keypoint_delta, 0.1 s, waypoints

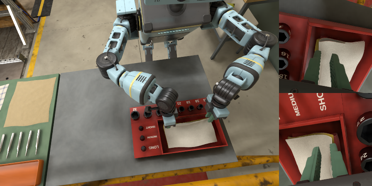R 102 711 149, 11 96 -26, -11 27 95, 18. L 312 710 177, -2 96 -29, 12 -29 -95, 18. Base. Camera 775, -5 91 41, 100 6 0

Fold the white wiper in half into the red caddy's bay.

R501486507498499496498500496 L500487506500500498500500498 B500500500
